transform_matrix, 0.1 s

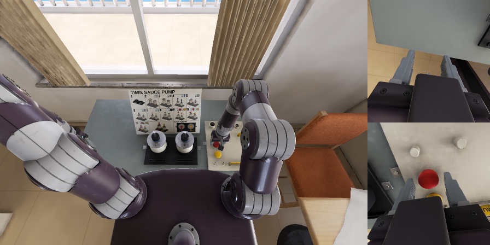R 376 -203 37, -1 0 -100, 0 -100 0, 58. L 274 466 214, -1 -1 -100, 2 -100 1, 54. Base. Head 0 58. Camera 11 1 865, 53 0 -85, 0 -100 0
right matrix: 1.000 0.002 -0.009 0.376 0.002 -1.000 -0.003 -0.203 -0.009 0.003 -1.000 0.037; gripper: 0.058
left matrix: 1.000 0.025 -0.006 0.274 0.024 -1.000 -0.011 0.466 -0.006 0.011 -1.000 0.214; gripper: 0.054
base: 0.000 0.000 0.000
head: 0.001 1.014

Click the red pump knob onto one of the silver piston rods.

right matrix: 1.000 0.002 -0.006 0.376 0.002 -1.000 -0.003 -0.203 -0.006 0.003 -1.000 0.021
left matrix: 1.000 0.024 -0.005 0.274 0.024 -1.000 -0.011 0.467 -0.006 0.011 -1.000 0.214
